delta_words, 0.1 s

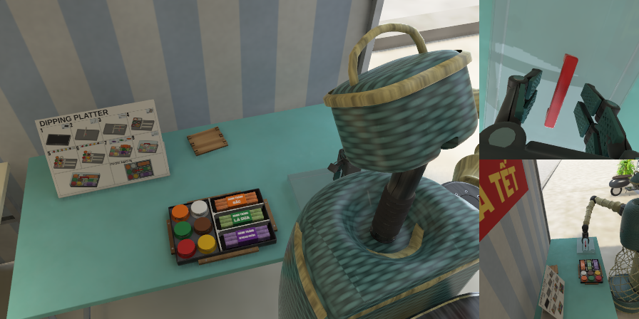R 333 1162 931, 0 100 0, -20 0 98, 61. Base. Camera 2039, -2 74 67, 100 3 0

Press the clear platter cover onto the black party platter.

R down 3 tipaway 0 close 40 B500500500
